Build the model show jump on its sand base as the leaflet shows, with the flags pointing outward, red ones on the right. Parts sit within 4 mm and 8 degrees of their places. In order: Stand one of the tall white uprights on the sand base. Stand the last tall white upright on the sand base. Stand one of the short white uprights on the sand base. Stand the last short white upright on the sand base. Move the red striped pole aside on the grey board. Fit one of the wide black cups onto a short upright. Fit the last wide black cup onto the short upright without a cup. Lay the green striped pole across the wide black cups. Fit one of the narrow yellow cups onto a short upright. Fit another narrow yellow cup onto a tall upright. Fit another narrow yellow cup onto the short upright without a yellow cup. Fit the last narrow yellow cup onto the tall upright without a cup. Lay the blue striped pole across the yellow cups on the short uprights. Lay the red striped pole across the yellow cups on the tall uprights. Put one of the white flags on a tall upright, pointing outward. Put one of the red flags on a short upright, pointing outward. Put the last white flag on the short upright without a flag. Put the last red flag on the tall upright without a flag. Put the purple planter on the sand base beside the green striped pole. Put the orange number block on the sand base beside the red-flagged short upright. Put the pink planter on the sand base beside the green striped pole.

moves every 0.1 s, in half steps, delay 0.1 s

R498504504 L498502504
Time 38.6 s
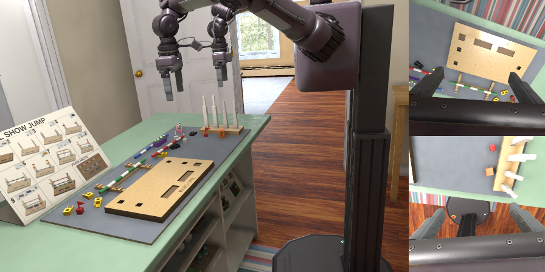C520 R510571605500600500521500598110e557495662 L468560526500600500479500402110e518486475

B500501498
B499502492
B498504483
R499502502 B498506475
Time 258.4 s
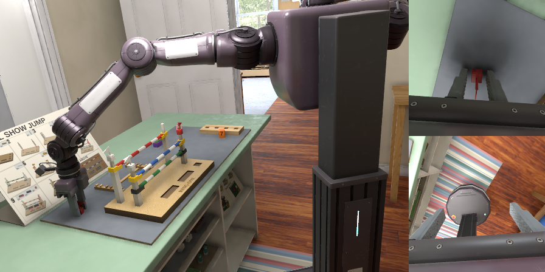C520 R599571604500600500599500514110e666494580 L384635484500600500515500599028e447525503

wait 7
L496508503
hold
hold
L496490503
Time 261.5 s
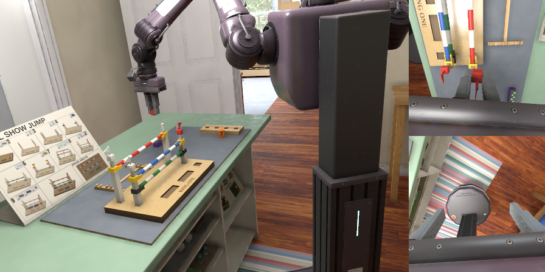C520 R599571604500600500599500514110e666494580 L447579553499600500412499547017e510466546

L506536514501494498500
L495534504
L495520502
L499508502
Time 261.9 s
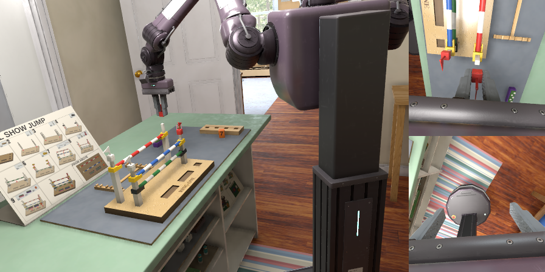C520 R599571604500600500599500515110e666494580 L449585556500600500409500542017e508468548

L500506500
hold
L496504503
hold
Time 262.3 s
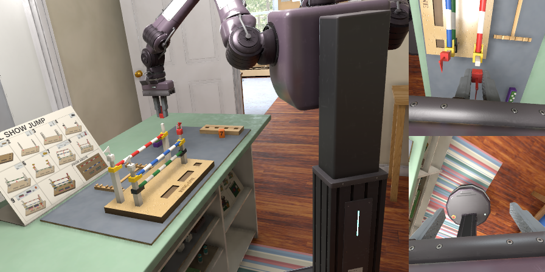C520 R599571604500600500599500514110e666494580 L450585556500600500409500542017e508468548

L496504503
hold
hold
L499502502
hold
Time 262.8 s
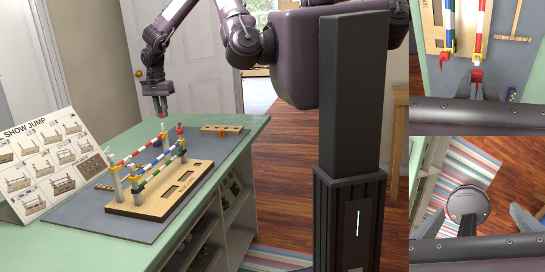C520 R599571604500600500599500514110e666494580 L450585556500600500409500542017e508468548

L497502501
hold
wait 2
L497506501
L496510498
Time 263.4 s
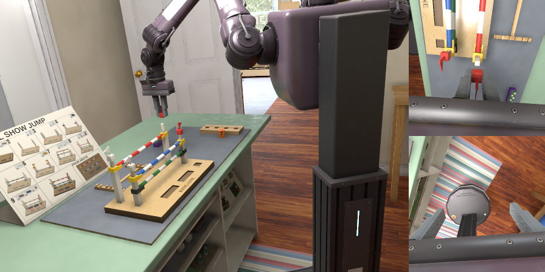C520 R599571604500600500599500514110e666494580 L450585556500600500409500542017e508468548

L494512495
L492512494
L494512495
L496512495
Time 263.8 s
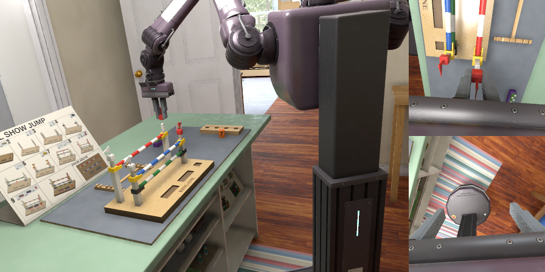C520 R599571604500600500599500514110e666494580 L449587554500600500409500542017e506468549

L496512498
L496514500
L496514503
L496514503
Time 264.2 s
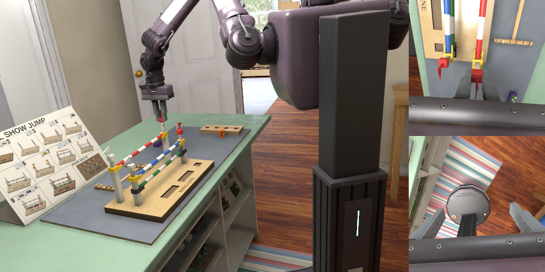C520 R599571604500600500599500514110e666494580 L449589554500600500409500542017e505469549

L496516503
L499516502
L499514502
L498514504
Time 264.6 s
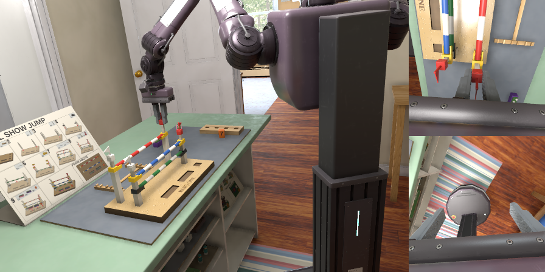C520 R599571604500600500599500514110e666494580 L449592553500600500409500542017e504471550

L496514503
L497516501
L497516501
hold
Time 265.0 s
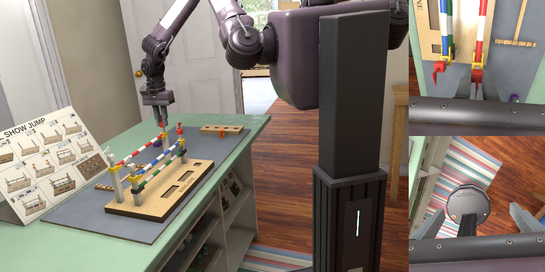C520 R599571604500600500599500514110e666494580 L449594554500600500409500542017e502472551

L499504502
hold
hold
hold
hold
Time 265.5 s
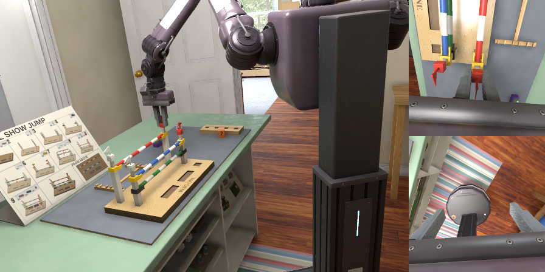C520 R599571604500600500599500514110e666494580 L449594554500600500409500542017e502472551

hold
L496504503500500500512
hold
hold
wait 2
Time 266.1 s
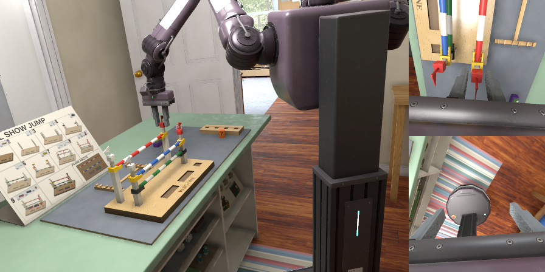C520 R599571604500600500599500514110e666494580 L449594554500600500409500542029e502472551

hold
L497490501
L497474501
L498454504
L498442504
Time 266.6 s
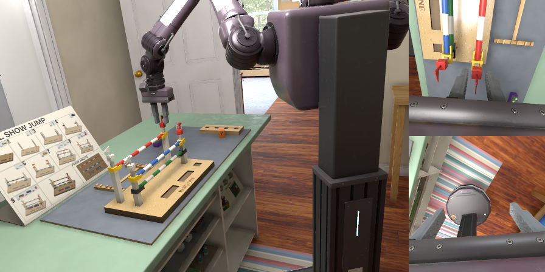C520 R599571604500600500599500514110e666494580 L449588554500600500409500542029e506469549

L497450501
L497468501
L496486503
hold
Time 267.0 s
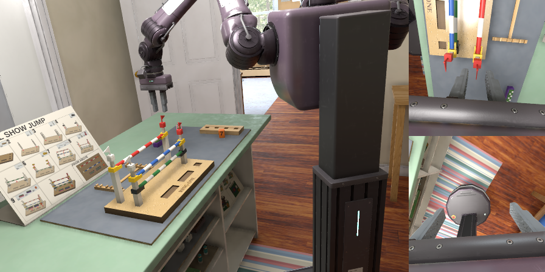C520 R599571604500600500599500514110e666494580 L449579554500600500409500542029e510465546

hold
hold
hold
B505497500
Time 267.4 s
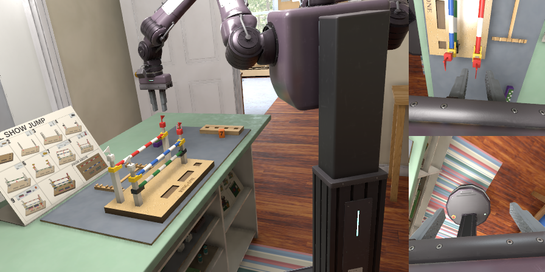C520 R599571604500600500599500514110e666494580 L449579554500600500409500542029e510465546

B514491500
B524485500
B532480500
B539476500
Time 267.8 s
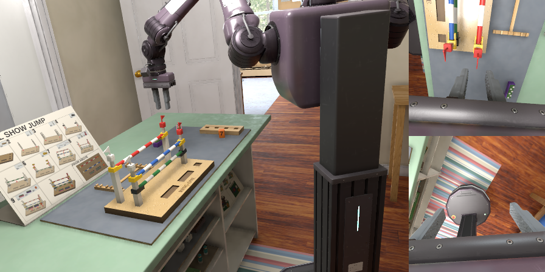C520 R603571614500600500599500514110e670495590 L453579564500600500409500542029e515465556

B543473500
B545472500
B546472500
B544473500
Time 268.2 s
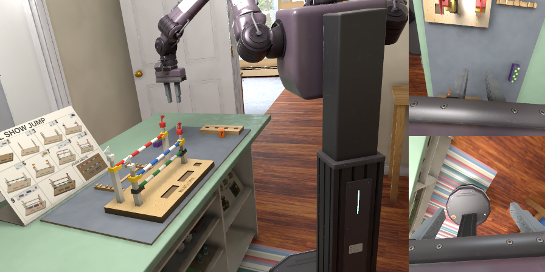C520 R611571633500600500599500515110e677494606 L461579582500600500409500542029e522465572

B540475500
B534479500
B526484500
B517489500
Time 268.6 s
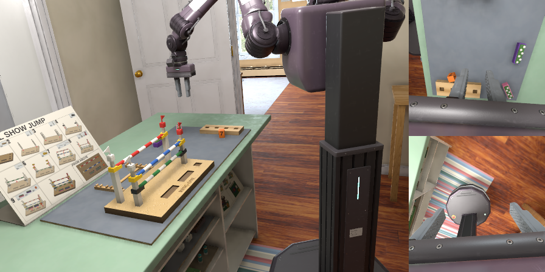C520 R620571653500600500599500514110e687494628 L470579602500600500409500542029e531465594

B508495500
hold
hold
hold
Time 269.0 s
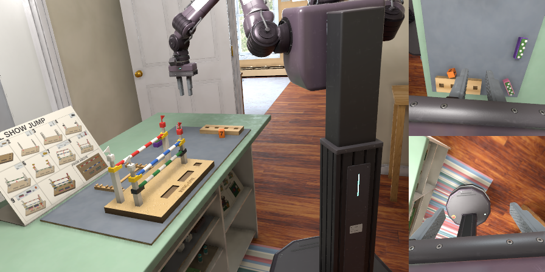C520 R621571654500600500599500515110e688494630 L470579603500600500409500542029e532465596

hold
hold
hold
hold
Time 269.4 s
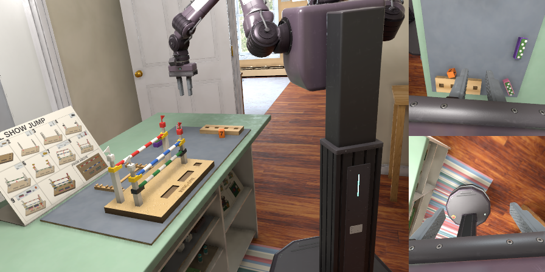C520 R621571654500600500599500514110e688494630 L470579604500600500409500542029e532465596

hold
L494488503500506500500
L487476507500514500540
L468500515498536499540
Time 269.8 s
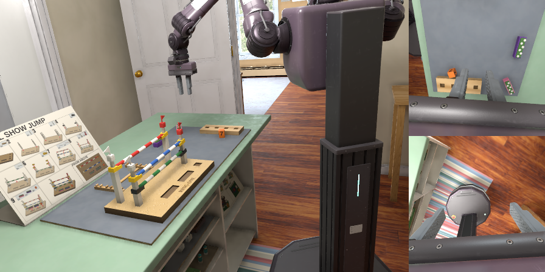C520 R621571654500600500599500515110e688494630 L469576604500600500412499547029e533465595

L449534520498558499540
L437558526500568500540
L436568527500570500540
L437572526500572500540
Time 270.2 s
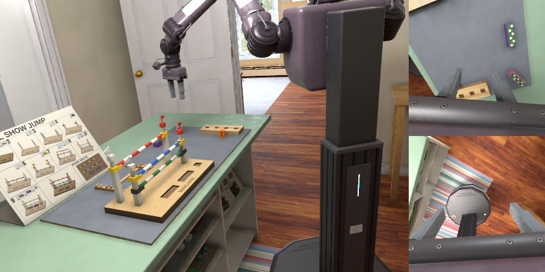C520 R620571654500600500599500515110e687494630 L457586609500600499444501583066e520475603

L440570525500572500529
L440568525502572501500
L439568527502572501500
L437570526500572500500
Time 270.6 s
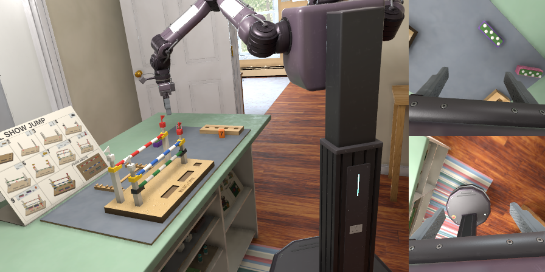C520 R621571654500600500599500514110e688494630 L446598613500600500489500599095e510487608

L438572524500572500500
L446576521502562501500
L457578518502548501500
L476566512502526501500
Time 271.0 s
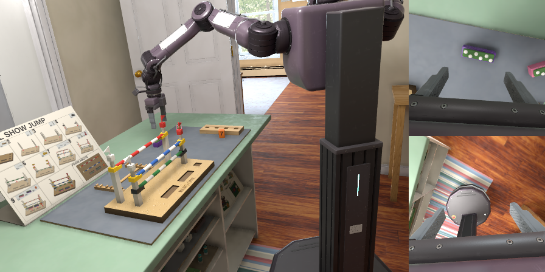C520 R621571654500600500599500514110e688494630 L433616618500600499541501591095e496509609

L492550507502508501500
L498530504
L499516502500500500500
hold
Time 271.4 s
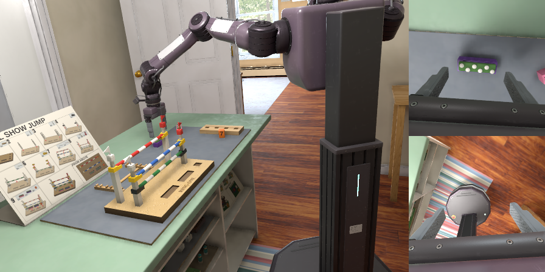C520 R621571654500600500599500514110e688494630 L432623619500600500545500589095e495514609

hold
hold
L496518503
L496534503
L497544501
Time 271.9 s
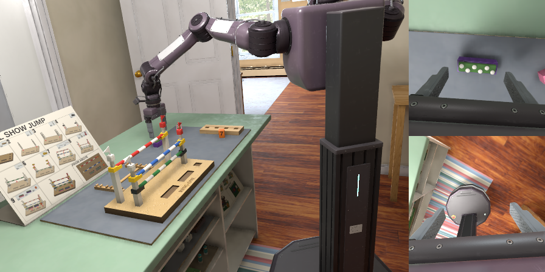C520 R621571654500600500599500514110e688494630 L432625619500600500545500589095e494516609

L496546503
L498538504
L497524501
L499512502
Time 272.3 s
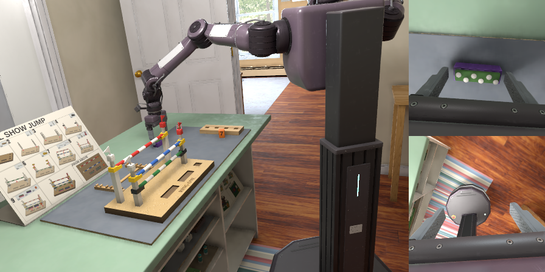C520 R621571654500600500599500514110e688494630 L432632619500600500545500589095e492521609

hold
L496504503
L496504503500500500477
hold
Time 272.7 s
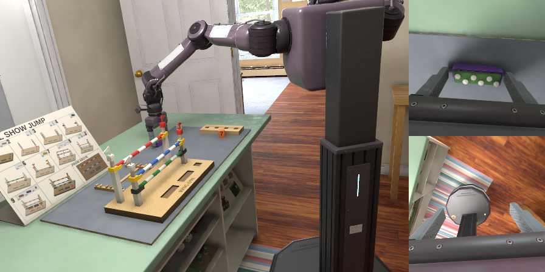C520 R621571654500600500599500514110e688494630 L432633619500600500545500589095e492521609

hold
hold
hold
hold
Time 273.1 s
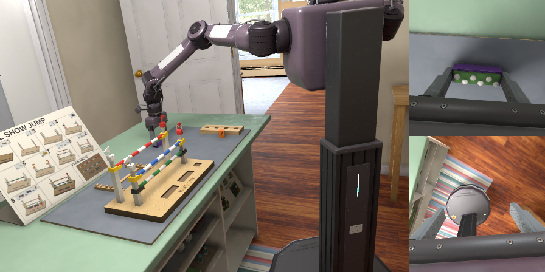C520 R621571654500600500599500514110e688494630 L432633619500600500545500589079e492521609

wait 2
L497482501500500500490
L498456499
L500424496
L503398490e527414501
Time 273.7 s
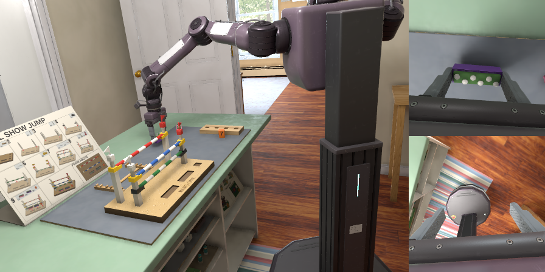C520 R621571654500600500599500514110e688494630 L432623618499600500545500589079e495514610

L506386480e533408497
L510386464
L515392449
L520402436
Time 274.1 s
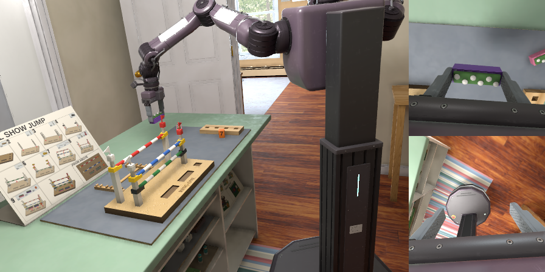C520 R621571654500600500599500514110e688494630 L435597610499600501545500589079e502496609

L524416420
L530430405498498499500
L534448396
L535464390
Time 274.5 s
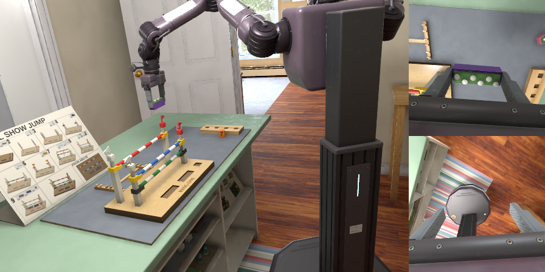C520 R621571654500600500599500515110e688494630 L442580590499600501544500590079e510485607

L538480384
L539490383e499488488
L537496382499498497500
L538500380
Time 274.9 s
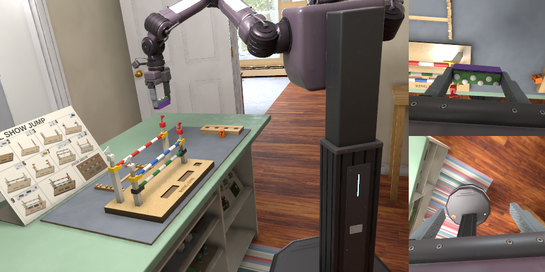C520 R621571654500600500599500514110e688494630 L450577568499600501544500590079e510483605

L538508380
L537514382
L536522388
L534532396497498501500
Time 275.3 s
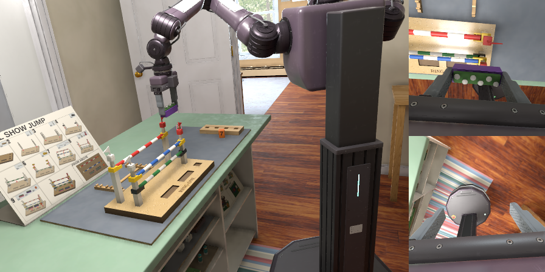C520 R621571654500600500599500514110e688494630 L460579538500600501543499590079e498485596

L529546411
L524556429
L515568449
L508580468
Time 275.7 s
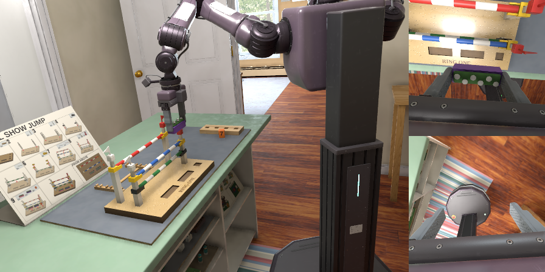C520 R621571654500600500599500514110e688494630 L466590521500600500542500591079e486491586

L504586484
L500590496e473522465
L497590501
L498588504
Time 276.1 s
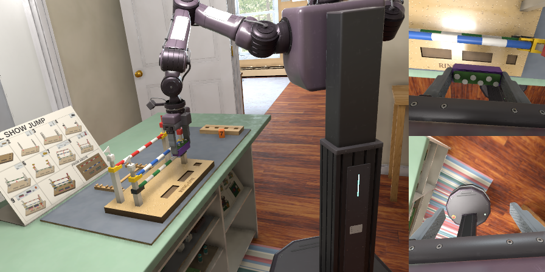C520 R621571654500600500599500514110e688494630 L467609519500600500542500591079e479497579

L496574503
L498554504
L499532502
L499518502
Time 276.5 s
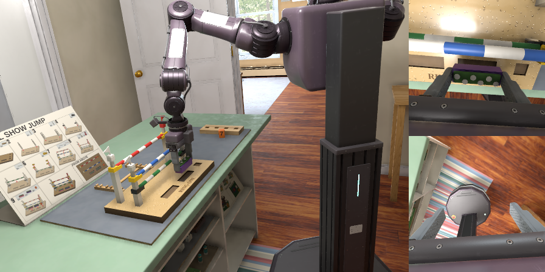C520 R621571654500600500599500515110e688494630 L467621519499600500542500591079e476502574

L497510501
L497506501
hold
hold
hold
